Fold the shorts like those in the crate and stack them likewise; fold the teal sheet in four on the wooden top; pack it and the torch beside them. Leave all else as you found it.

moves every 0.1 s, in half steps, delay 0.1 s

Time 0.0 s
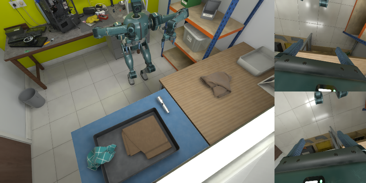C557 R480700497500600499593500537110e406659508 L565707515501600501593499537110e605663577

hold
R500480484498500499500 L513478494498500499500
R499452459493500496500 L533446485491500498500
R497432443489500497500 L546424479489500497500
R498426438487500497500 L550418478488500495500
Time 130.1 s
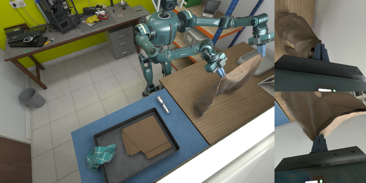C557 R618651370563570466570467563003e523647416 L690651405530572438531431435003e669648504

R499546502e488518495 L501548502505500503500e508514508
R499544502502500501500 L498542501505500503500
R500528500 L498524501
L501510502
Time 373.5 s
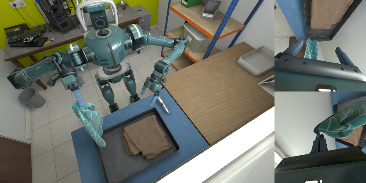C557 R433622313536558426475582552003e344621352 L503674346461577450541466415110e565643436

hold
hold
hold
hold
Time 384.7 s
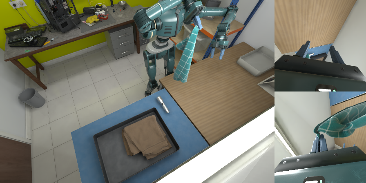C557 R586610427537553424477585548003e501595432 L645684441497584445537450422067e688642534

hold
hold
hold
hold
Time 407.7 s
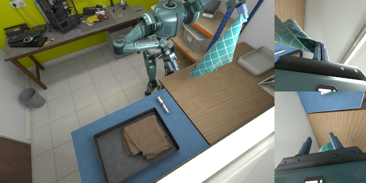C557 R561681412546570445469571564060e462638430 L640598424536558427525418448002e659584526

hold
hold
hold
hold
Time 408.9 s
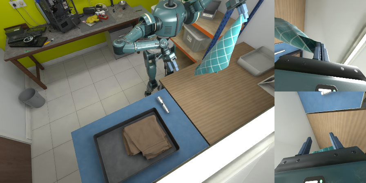C557 R561682412546570445469571564060e462639430 L640598424536558427525418448002e659584526

hold
hold
hold
hold
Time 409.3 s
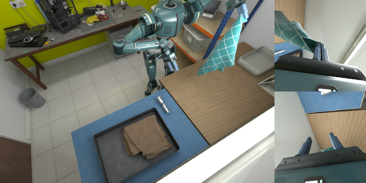C557 R561682412546570445469571564060e462639430 L640598424536558427525418448002e659584526

hold
hold
hold
hold
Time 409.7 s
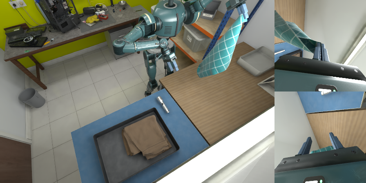C557 R561682412546570445469571564060e462639430 L640598424536558427525418448002e659584526

hold
hold
hold
hold
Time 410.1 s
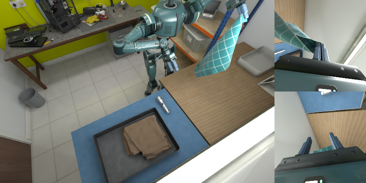C557 R561682412546570445469571564060e462639430 L640598424536558427525418448002e659584526

hold
hold
hold
hold
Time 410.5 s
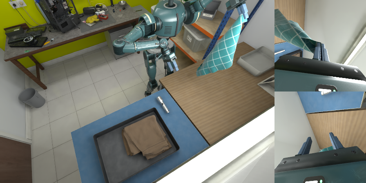C557 R561682412546570445469571564060e462639430 L640598424536558427525418448002e659584526

hold
hold
hold
hold
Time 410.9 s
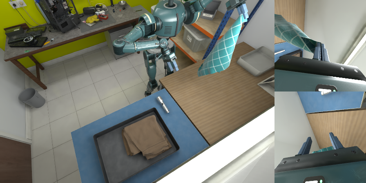C557 R561682412546570445469571564060e462639430 L640598424536558427525418448002e659584526

hold
hold
hold
hold
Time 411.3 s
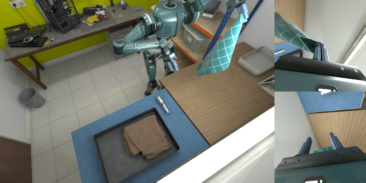C557 R561682412546570445469571564060e462639430 L640598424536558427525418448002e659584526

hold
hold
hold
hold
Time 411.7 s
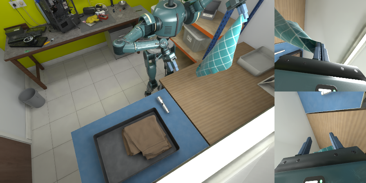C557 R561682412546570445469571564060e462639430 L640598424536558427525418448002e659584526

hold
hold
hold
hold
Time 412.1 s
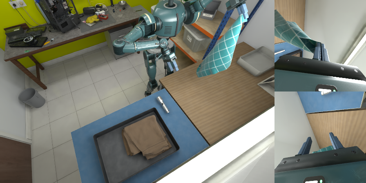C557 R561682412546570445469571564060e462639430 L640598424536558427525418448002e659584526

hold
hold
hold
hold
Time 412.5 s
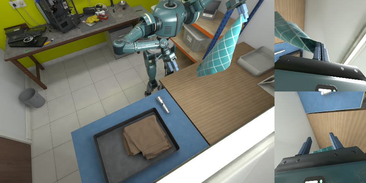C557 R561682412546570445469571564060e462639430 L640598424536558427525418448002e659584526

hold
hold
hold
hold
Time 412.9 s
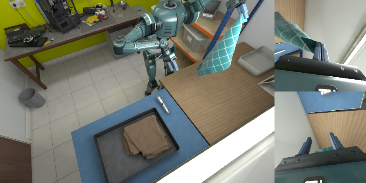C557 R561682412546570445469571564060e462639430 L640598424536558427525418448002e659584526

hold
hold
hold
hold
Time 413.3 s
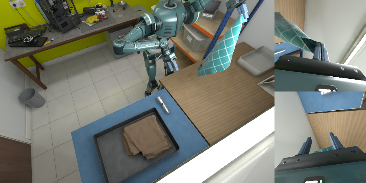C557 R561682412546570445469571564060e462639430 L640598424536558427525418448002e659584526

hold
hold
hold
hold
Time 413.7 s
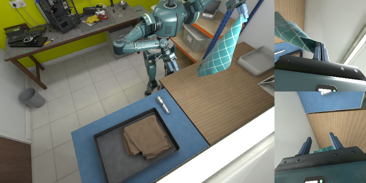C557 R561682412546570445469571564060e462639430 L640598424536558427525418448002e659584526

R502506499505496496500 L500500500506510490500
R502512499509492493500 L498500499511520480500
R501516498510492491500 L496500499515522477500
R501516498510490491500 L496498499516522477500
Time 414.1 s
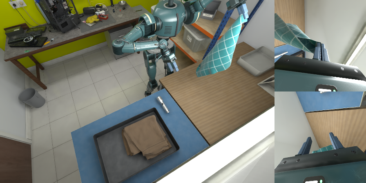C557 R561683412549570448469569565060e460639432 L640598424535559427516419443002e660585526

R501514498511490493500 L496498501516522477500
R499514498511490493500 L496500501516524477500
R501514498511490493500 L496500501515524477500e495498497
R501514496510492491500 L496500499515522479500
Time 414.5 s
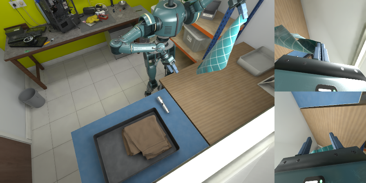C557 R562686411556571458468566568060e456641435 L639598424533562428492426433002e660585525

R501514498510492491500 L496500499517522479500
R499514498511490493500 L496502501516522477500
R502514499511490493500 L498500501516522477500
R501514498510490491500 L496500501516522477500
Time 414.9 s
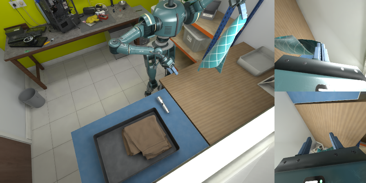C557 R562689410563571467467563571060e453642438 L638598424531565431470438428002e659585523

R499514498510490491500 L496500501515522477500
R499514498511492493500 L498500501515522477500
R501514498511492493500 L498500501516524477500e493494496
R501514498510492491500 L496500501517524479500
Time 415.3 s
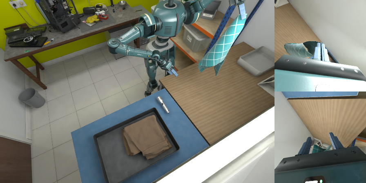C557 R562692410569569477465559573060e451643439 L638598424531568433448453428002e658585522

R506516498514496490500 L496498501515522479500
R510518499518502491500 L498500501513524480500
R515520500520504490500 L498500499511526480500
R515520502522504490500 L498500501511524480500
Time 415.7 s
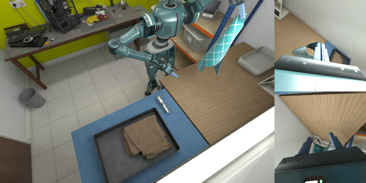C557 R563696410574566486467553578060e452644439 L637598424531570436430471435002e657584520

R513520501522504488500 L496500501511524480500
R513518501522504488500 L496500499513524480500
R515520500522504490500 L498500499513524480500
R515520500522504490500 L498500501511526480500e496498499
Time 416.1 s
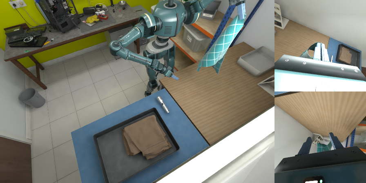C557 R566700410579561494474543587060e454646437 L637598424529572437416488447002e657585519

R515520500520504488500 L496500501511526480500
R513518501520504488500 L496498501511524480500
R513518501522504490500 L496500501513524480500
R515518500522504490500 L498500501513526480500
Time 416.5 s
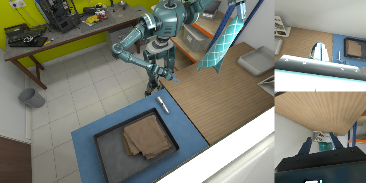C557 R569704410584555501479530593060e456651435 L636598424528573438407505463002e656585518

R515518500522504490500 L498500501514526482500
R512518499522504488500 L498502501512524482500
R512518499520504488500 L496500499511524480500
R512518499520504490500 L496500499511524480500
